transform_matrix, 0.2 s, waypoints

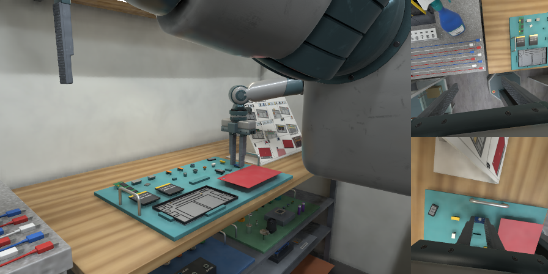R 568 -377 33, 0 0 -100, -100 2 0, 29. L 438 366 350, 0 0 -100, 0 -100 0, 128. Base. Camera -35 497 345, 65 -74 -20, -75 -66 0
right matrix: -0.020 -1.000 0.001 0.568 -1.000 0.020 0.002 -0.377 -0.002 -0.001 -1.000 0.033; gripper: 0.029
left matrix: 1.000 0.001 -0.002 0.438 0.001 -1.000 0.000 0.366 -0.002 0.000 -1.000 0.350; gripper: 0.128
base: 0.000 0.000 0.000

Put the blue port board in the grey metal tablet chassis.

right matrix: -0.020 -1.000 0.002 0.568 -1.000 0.020 0.002 -0.377 -0.002 -0.002 -1.000 0.034; gripper: 0.028
left matrix: 1.000 0.001 -0.001 0.438 0.001 -1.000 0.001 0.365 -0.001 -0.001 -1.000 0.350
